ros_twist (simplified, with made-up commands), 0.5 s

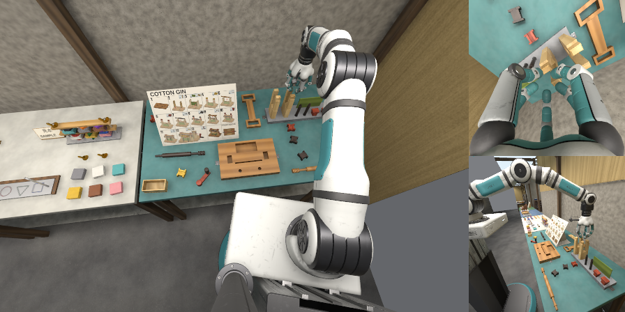R 769 20 1052, 0 -1 -100, 96 28 0, 33, tips 0 -25 147, 23 -8 147, 14 19 147, -14 19 146, -23 -8 147. Base. Camera 5 197 1797, 43 7 -90, 16 -99 0

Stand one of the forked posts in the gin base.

twist: {linear: {x: -0.004, y: -0.003, z: -0.094}, angular: {x: 0.00, y: 0.00, z: 0.00}}
gripper: {position: 0.033}
thumb: {thumb_x: 0.000, thumb_y: 0.000, thumb_z: 0.000}
index: {index_x: 0.000, index_y: 0.000, index_z: 0.000}
middle: {middle_x: 0.000, middle_y: 0.000, middle_z: 0.000}
ring: {ring_x: 0.000, ring_y: 0.000, ring_z: 0.000}
little: {little_x: 0.000, little_y: 0.000, little_z: 0.000}
cmd_vel: {linear: {x: 0.000, y: 0.000}, angular: {z: 0.000}}
